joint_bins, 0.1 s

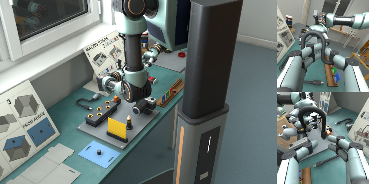R joints 20 -1 52 62 -99 -5, 434 -21 889, -30 88 -37, 94 19 -30, 23, tips 0 -20 144, 12 19 145, -12 19 145. L joints -14 1 86 91 -71 0, 388 20 926, 31 -95 -9, -90 -32 30, 3, tips 0 12 144, 12 -9 145, -12 -7 146. Torso joints 841. Base. Camera -881 777 1744, 72 -43 -55, -52 -86 0

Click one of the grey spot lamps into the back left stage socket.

128 128 128 128 128 128 71 128 128 128 128 128 128 128 128 128 128 128 128 128 128 128 0 128 128 128 128 128 128 128 128 128 128 128 128 128
